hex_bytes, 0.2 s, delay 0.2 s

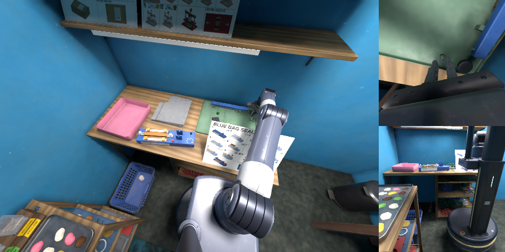R 494 772 607, 1 100 1, -31 0 95, 20. Base. Head 14 56. Camera 1605, 0 83 56, 100 0 0

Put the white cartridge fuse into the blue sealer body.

7FE7FE83A800800800D09800800800800800
